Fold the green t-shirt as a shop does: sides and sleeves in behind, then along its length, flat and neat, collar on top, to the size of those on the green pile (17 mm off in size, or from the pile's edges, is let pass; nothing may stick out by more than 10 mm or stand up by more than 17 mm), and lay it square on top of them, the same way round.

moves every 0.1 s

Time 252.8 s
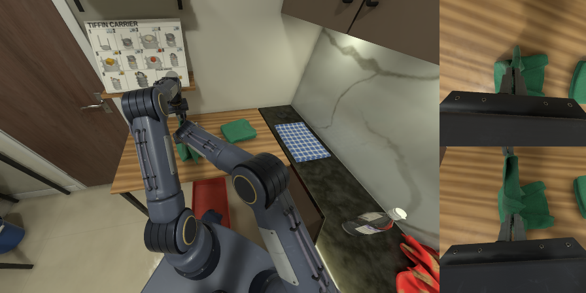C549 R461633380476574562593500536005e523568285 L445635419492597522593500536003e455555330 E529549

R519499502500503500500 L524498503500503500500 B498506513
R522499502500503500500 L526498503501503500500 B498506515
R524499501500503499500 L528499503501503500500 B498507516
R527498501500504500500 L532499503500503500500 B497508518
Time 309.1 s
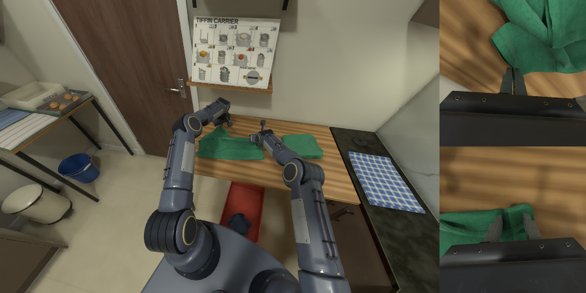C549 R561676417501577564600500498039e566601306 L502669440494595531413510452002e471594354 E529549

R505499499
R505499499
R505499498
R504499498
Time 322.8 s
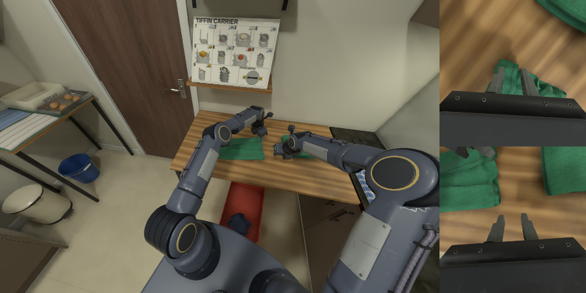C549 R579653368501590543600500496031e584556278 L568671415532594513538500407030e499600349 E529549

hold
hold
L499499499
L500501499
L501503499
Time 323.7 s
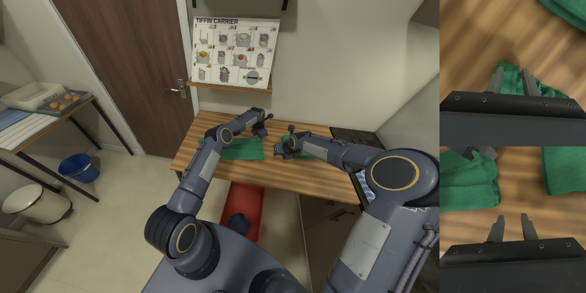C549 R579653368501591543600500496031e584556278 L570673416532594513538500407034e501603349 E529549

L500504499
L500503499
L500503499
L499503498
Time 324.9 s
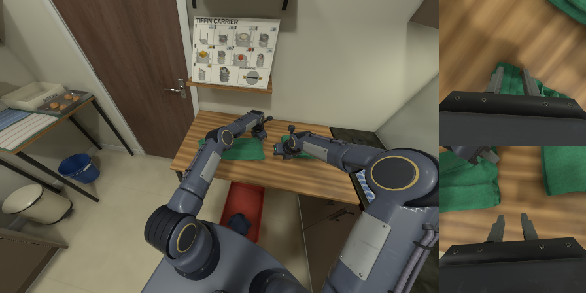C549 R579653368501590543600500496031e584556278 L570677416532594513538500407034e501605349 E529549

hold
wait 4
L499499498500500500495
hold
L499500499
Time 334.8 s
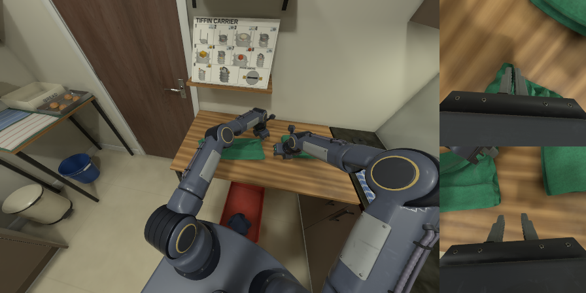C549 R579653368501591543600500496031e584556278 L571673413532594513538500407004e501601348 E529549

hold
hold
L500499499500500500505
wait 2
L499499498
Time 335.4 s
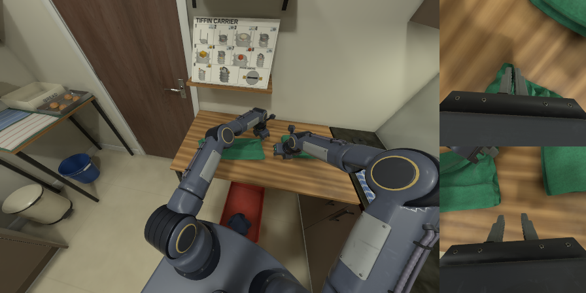C549 R579653368501591543600500496031e584556278 L572673414532594513538500407006e502601348 E529549

hold
L499499498500499500497
hold
L500499499500500500500
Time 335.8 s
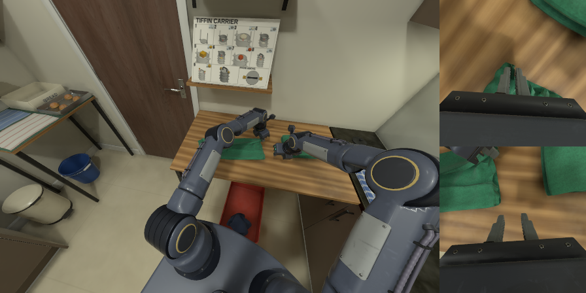C549 R579653368501590543600500496031e584556278 L571673413532594513538500408009e501601348 E529549

hold
L499499498500500500505
L499499498
hold
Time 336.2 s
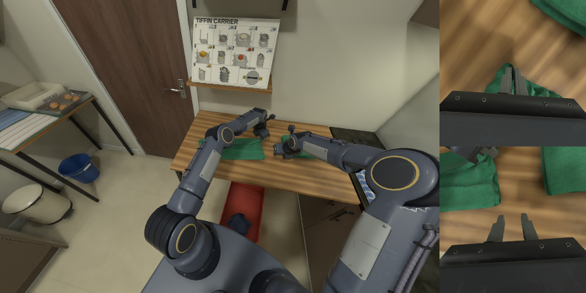C549 R579653368501590543600500496031e584556278 L571673413532594513538500408006e501601348 E529549

hold
L500499498500500500497
hold
hold
L499499499500500500509
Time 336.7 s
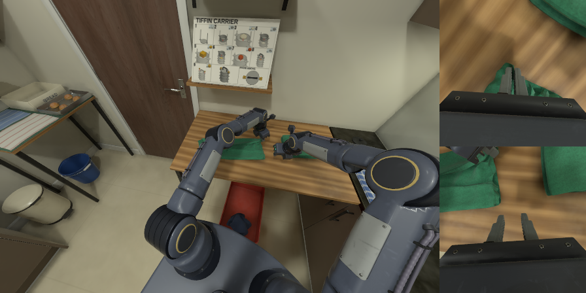C549 R579653368501590543600500496031e584556278 L572673413531594513538500408004e502601348 E529549

hold
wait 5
L499499498500500500495
hold
hold
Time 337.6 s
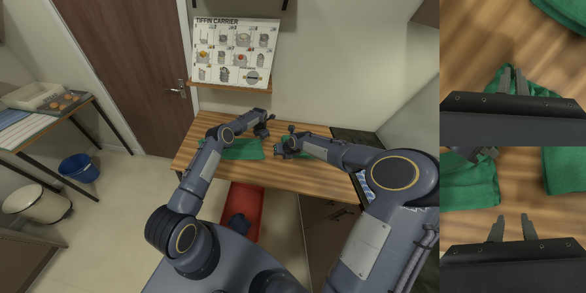C549 R579653368501590543600500496031e584556278 L571673413531594513538500408008e502601348 E529549

hold
L500499499
hold
hold
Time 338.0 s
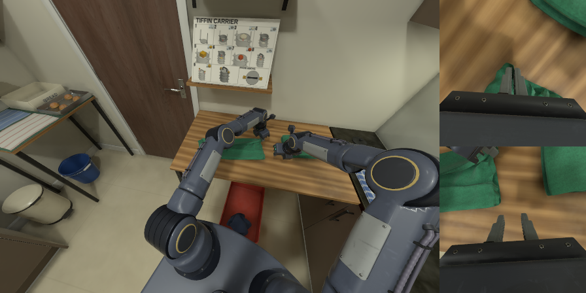C549 R579653368501590543600500496031e584556278 L572673414531594513538500408004e502602348 E529549

hold
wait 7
L500498497
L501497495501501500500
L502496494
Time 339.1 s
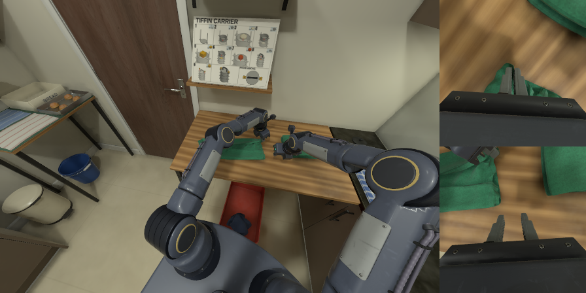C549 R579653368501591543600500496031e584556278 L572672413531594513537500407004e501600348 E529549

L502496494
L502497493
L501498493
L501499493
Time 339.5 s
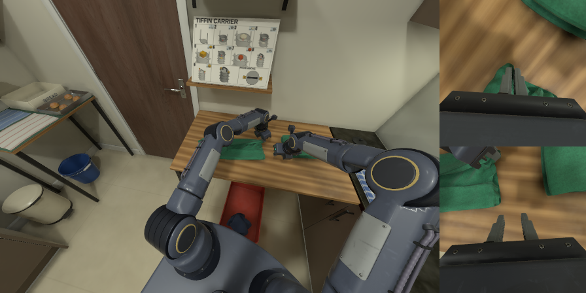C549 R579653368501590543600500496031e584556278 L573671410531594513537500407004e501598348 E529549

L501499493
hold
hold
hold
hold
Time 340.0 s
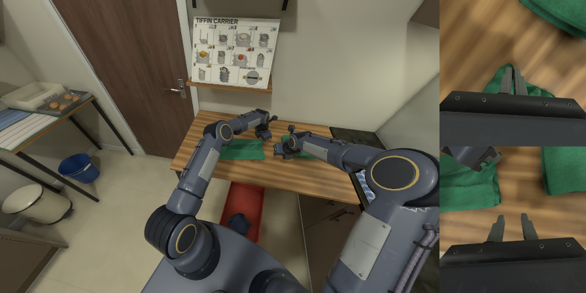C549 R579653368501591543600500496031e584556278 L573672409531594513537500407004e500596348 E529549

L499501498
L499503498
L498504499500500499500
L498505499
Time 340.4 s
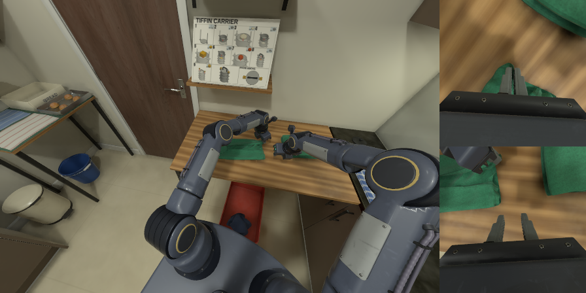C549 R579653368501590543600500496031e584556278 L573673409532594513537500407004e500597348 E529549

L498506499
L498506498
L498505498
L499503498500500500510
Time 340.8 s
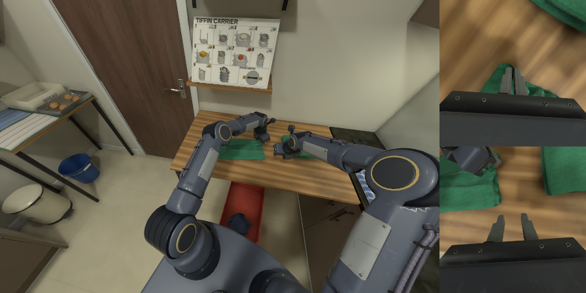C549 R579653368501590543600500496031e584556278 L572676409532594513537500407004e499598349 E529549

L500502497500499500506
L501500496500499500514
L501499495500500500500
L501499495500500500516
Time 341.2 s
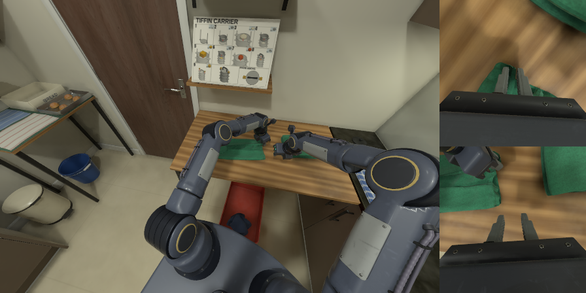C549 R579653368501590543600500496031e584556278 L573676408532594513538500407022e499597349 E529549

L501499495
L501498495500500500506
L501498495
L501499496
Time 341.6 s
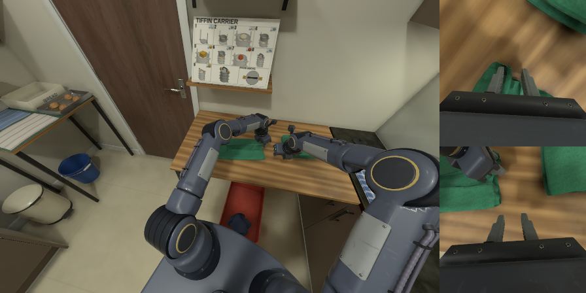C549 R579653368501590543600500496031e584556278 L573676406532594513538500407032e499596348 E529549

hold
hold
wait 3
L500494498
L500490498
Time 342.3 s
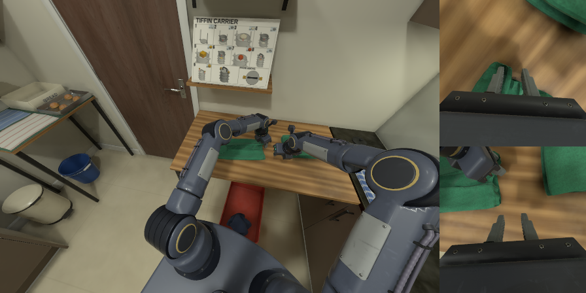C549 R579653368501591543600500496031e584556278 L573676406532594513538500407032e499595348 E529549

L500488499
L501489499
L501488499
L500489498
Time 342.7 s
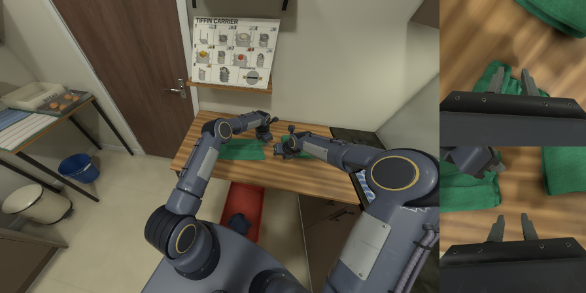C549 R579653368501590543600500496031e584556278 L574671406532594513538500407032e499593348 E529549

R499500498501500500500 L500492500500497500500
R498502497503500499500 L500497501499493500500
R498503497504500499500 L499499501499490500500
R498503498504500499503 L499499501499489500500
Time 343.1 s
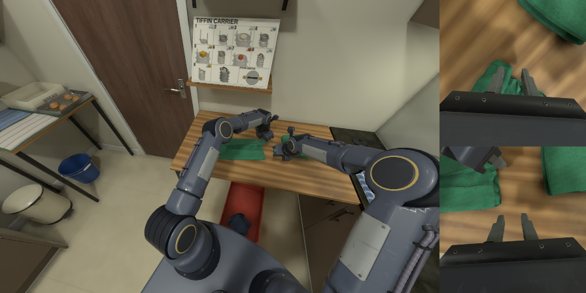C549 R579654368502589546600500496031e583555278 L574669406531594515546499411032e500592347 E529549

R498504498505500499500 L499498503499488500500
R497505499506500499500 L498498503499487500503
R497505500506500499500 L498498503499486500500
R496505501505500499500 L499497503498485500500
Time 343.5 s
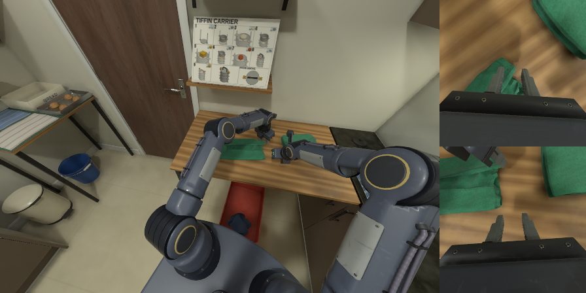C549 R578657368503585553600498496034e579554278 L573669408528594519563497422032e502591346 E529549

R495506502506501499500 L498498503498484500500
R495506504507501498500 L498498504499484500500
R495505506506500498500 L498498504499484500500
R495505508506500499503 L498498503498483500500
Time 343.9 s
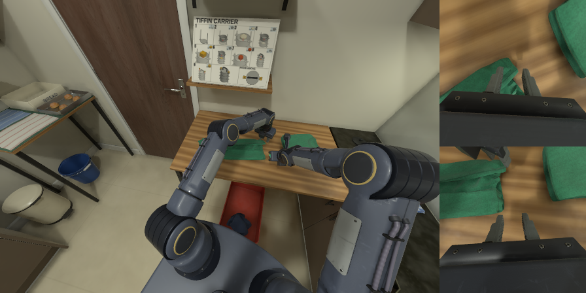C549 R576660370505580560600497496034e571555281 L573668410523595522580495440035e505591344 E529549

R495505509507500499500 L498498503498483500500
R494506510507500498500 L499497503499484500500
R493504511506500498500 L498498503499485500500
R494504512506500499500 L498498503498485500503
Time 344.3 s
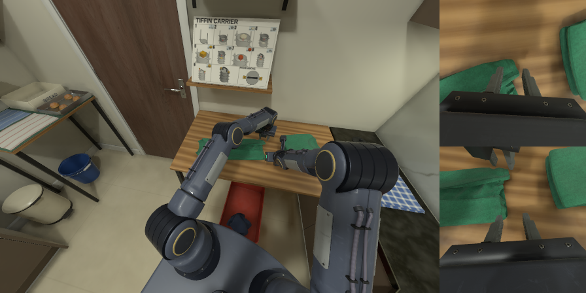C549 R574662375507574567600495495037e561558286 L572668412517595525592494461035e509593343 E529549

R494504513506500499500 L499498502498485500500
R494504513506500498500 L499498502499486500500
R494504512505500499500 L498498502499488500500
R494504511504501499500 L498498502499489500500
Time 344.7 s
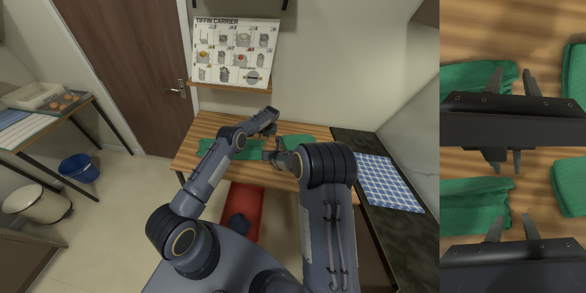C549 R571664381508568573600494495037e553563290 L572667414512596525598493481038e513597341 E529549

R496503511504501499500 L498498501499490500500
R496502510504500499500 L498499500499491500500
R498500505 L499498499500495500500
L500499498
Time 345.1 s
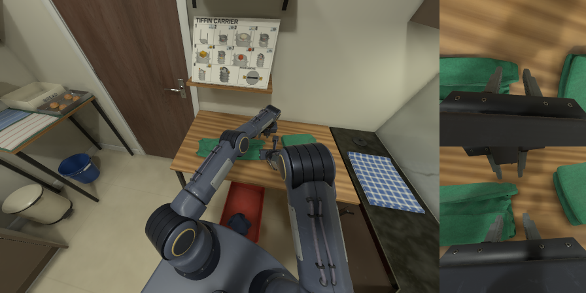C549 R570666385509564576600493494037e548567293 L571667414508596525600493494038e515601341 E529549

hold
hold
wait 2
R499500498 L499500498501500501500
R499501496500500501500 L499501498502500502500
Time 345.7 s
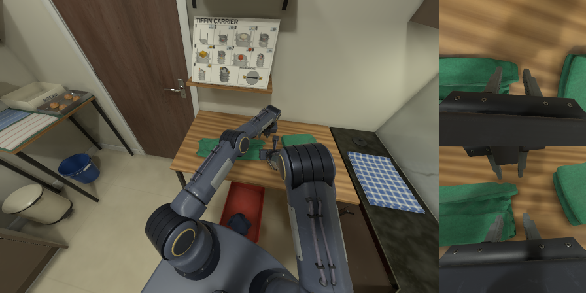C549 R569666385509564576600493494037e547567293 L571667415508596526600494494038e515600341 E529549

R500502494500500502500 L500502497503500502500
R500502494501500503500 L500502497503500502500
R500502494501500503500 L499501498503500502503
R500502494500500502500 L499502498503500502500
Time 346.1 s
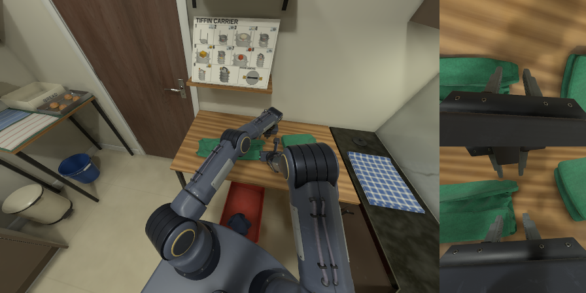C549 R569667383507564577600497494037e549567293 L572668414505595530600497493038e516599340 E529549

R499502494500500502500 L500502498503500503500
R499502494500500502500 L500502497503500503500
R500503494500500502500 L501502497503500502500
R499503494500500503500 L500502498502499502500
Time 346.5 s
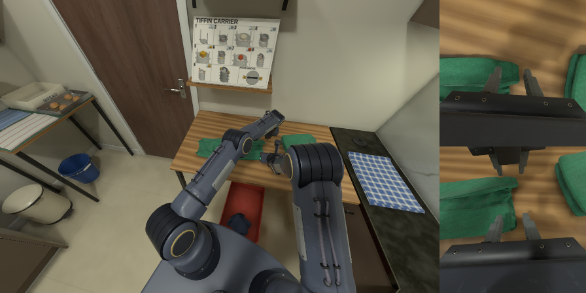C549 R569668381505564576600500494037e551566293 L572669414501594534600501493041e517598338 E529549

R499503494500500503500 L500502498503500503500
R500502494501500502500 L500502497503500503500
R499501494501499502500 L500501497503500502500
R499502494500500502500e504501501 L500502498503500502500
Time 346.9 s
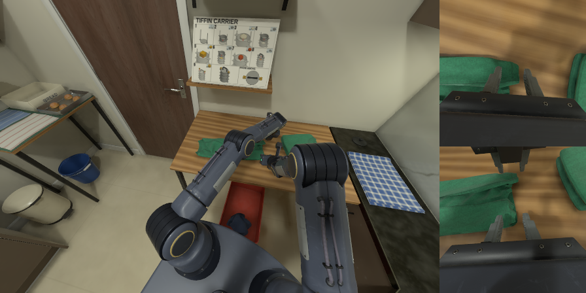C549 R569669378502564577600504494037e554566293 L572671413498593537600505494041e519598337 E529549

R500502495500500502500e503501501 L500502498503500502500
R499502495500500502500 L499502497503500502500
R500501495500500502500 L499502498502500502500
L500503498
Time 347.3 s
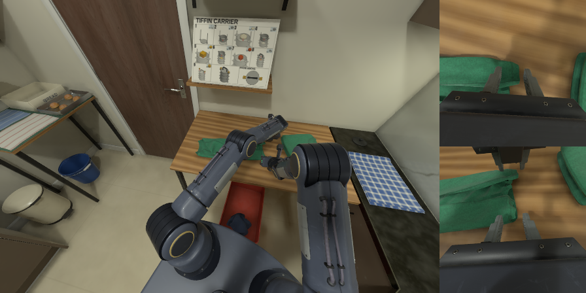C549 R569671377500564577600507494037e555566293 L572672413495591541599508494041e521598336 E529549

L500505498
L499505499
L499505499
L499505499
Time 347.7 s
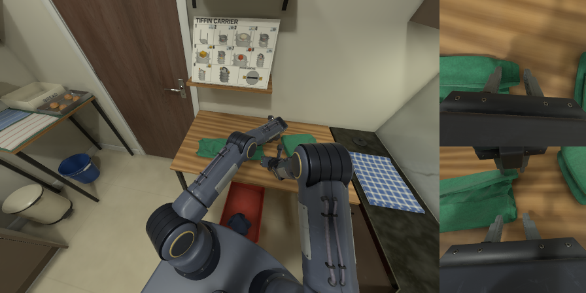C549 R569671376500564577600507494037e555566293 L572675413494591541599509494041e521600336 E529549

L499505499
L499505498
L500505498
L500505499
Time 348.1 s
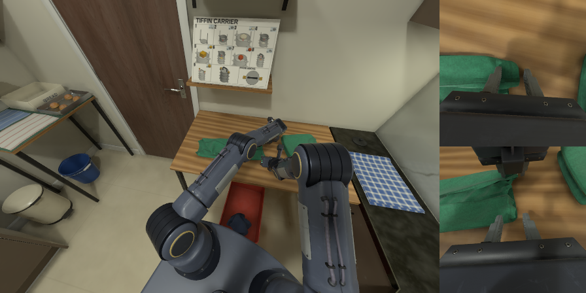C549 R569671376500564577600507494037e555566293 L572677413494591541599509494041e521601336 E529549

L499505499
L499504498
L499499499
L499499499
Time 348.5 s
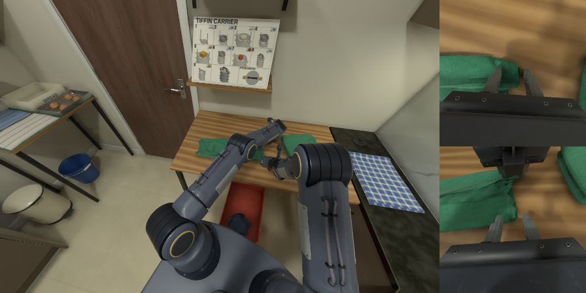C549 R569671377500564577600507494037e555566293 L572678413494591541599509494041e522602336 E529549

hold
hold
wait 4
L499501498500500500496
L499502498
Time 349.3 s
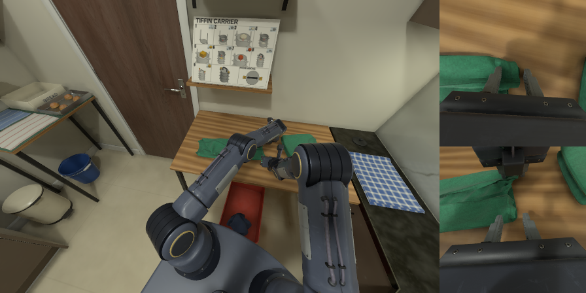C549 R569671377500564577600507494037e555566293 L572678413494591541599509494041e522602336 E529549

L498502499500500500491
L497502499
L497502499500500500493
L496502499
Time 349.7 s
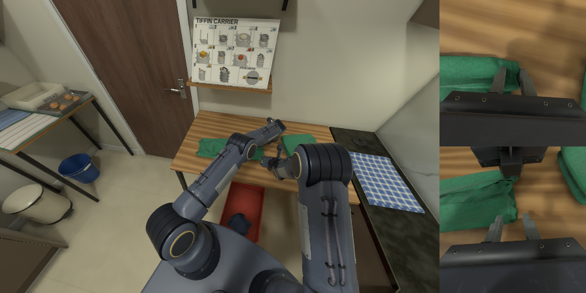C549 R569671377500564577600507494037e555566293 L571678413494591541599509494025e521601336 E529549

L497502499500500500496
L496502499
L496502499500500499494
L495502499
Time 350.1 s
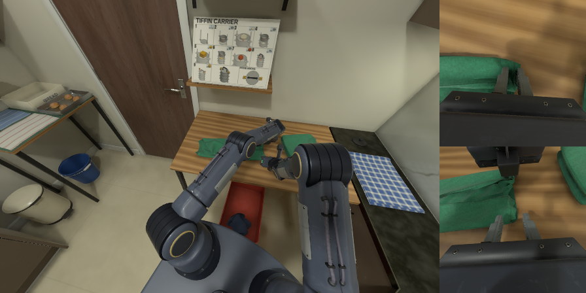C549 R569671377500564577600507494037e555566293 L570678413495591542599509494016e520600337 E529549

L496502499500500500495
L495502499
L496502499499500500496
L495502499
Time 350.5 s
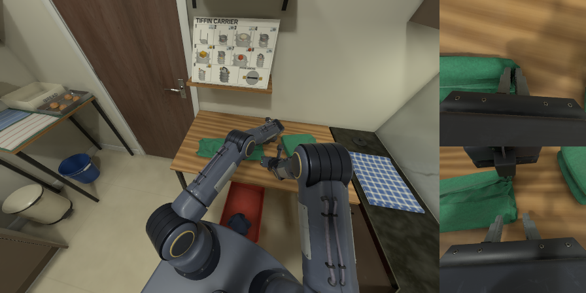C549 R569671377500564577600507494037e555566293 L569678413495591541599509494008e520598337 E529549

L495502499
L495502499
L495502499
hold
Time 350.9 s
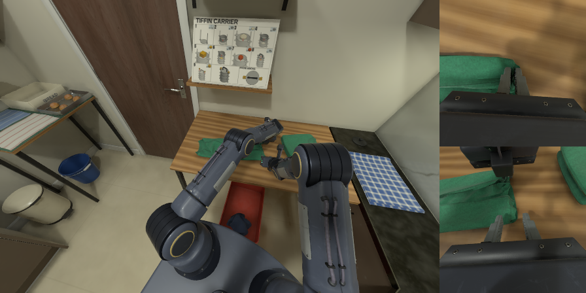C549 R569671377500564577600507494037e555566293 L568678413495591541599508494008e519597337 E529549

L497503499
hold
L498502499
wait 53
L498502499498500499500
L498502500496500498500
R500498503 L498501500494500497500
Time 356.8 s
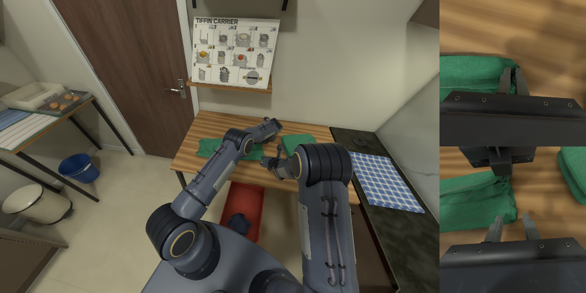C549 R569671377500564577600507494037e555566293 L568678414496592539600507494008e518597338 E529549

R500497506500500501500 L498501500492499496500
R500498509 L498500500492499496500
R500498510500500501500 L499499500492500496500
R499499511500500502500 L499499500493500496500
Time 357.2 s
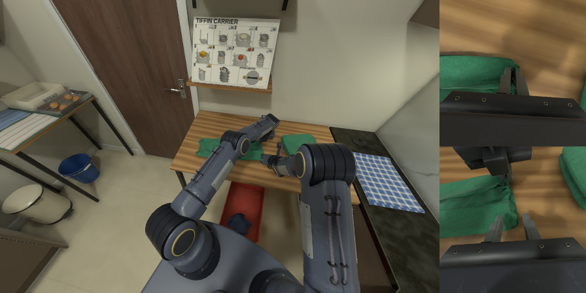C549 R569670380499564577600508494037e558567293 L568677414501596528600500494007e516603341 E529549

R500500511 L499499499495500497500
R501501509500500501500 L499499499497500498500
R500501506 L499500499499500499495
R500500503501500501500
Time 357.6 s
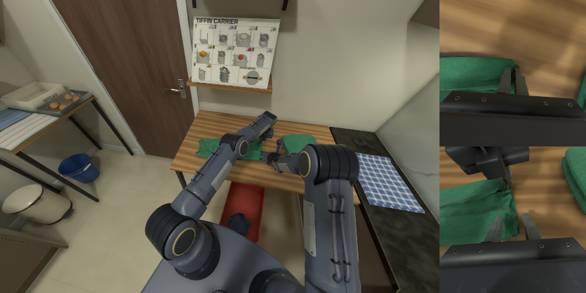C549 R569671385498564577599510494037e561569294 L568678414504597522600497494006e515606342 E529549

hold
R500499499500500500500 L499499498
hold
hold
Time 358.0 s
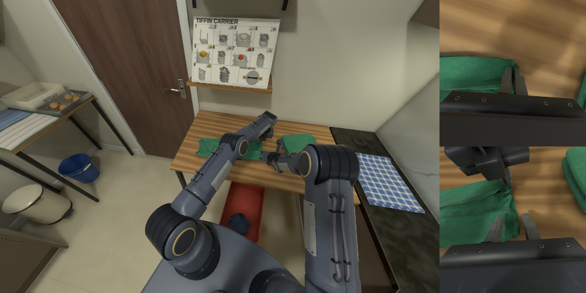C549 R569670385498564577599510494037e561569295 L568677414504597523600497494004e515606342 E529549

hold
hold
hold
L499500498
R499499499
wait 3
R500501499
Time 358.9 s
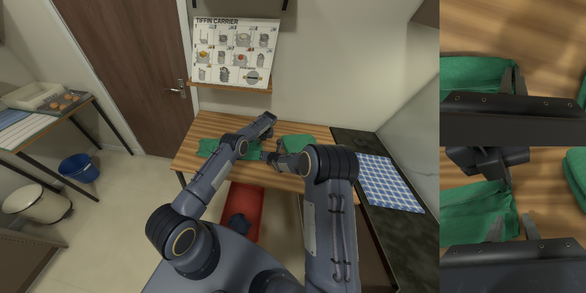C549 R569670385498564577599510494037e561569295 L568677414504597523600497494004e515605342 E529549

R500503499
R500504499
R500505499
R500505499
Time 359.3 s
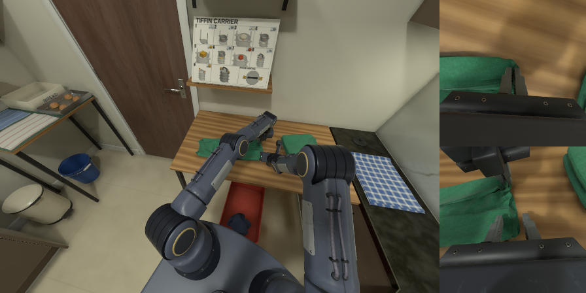C549 R569673385498564577599510494037e561570295 L568677414504597523600497494004e515606342 E529549

R500505499
R500505499
R500505498
R500505499
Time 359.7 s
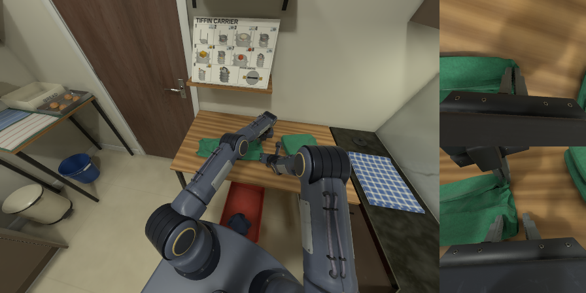C549 R569675385498564577599510494037e561572297 L568677414504597523600497494004e515606342 E529549

R500505499
R500504499
R500504499
R500505499
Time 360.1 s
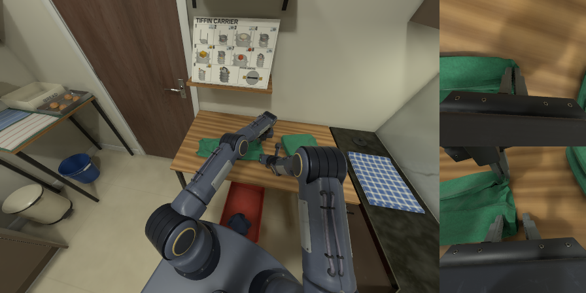C549 R569677385498564577599510494037e560574298 L568677414504597523600497494004e515606342 E529549

hold
R500499499
hold
hold
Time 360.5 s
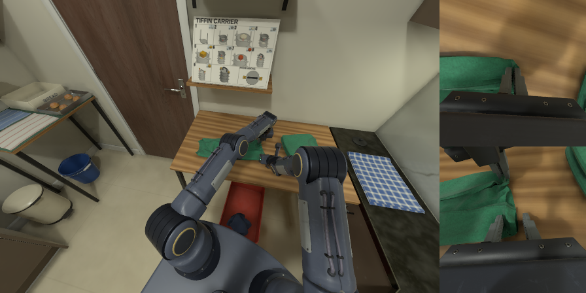C549 R569677385498564577599510494037e560574298 L568677414504597523600497494004e515606342 E529549

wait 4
R499500499
R499501499500500500494
R499501499
R498501499500500500489
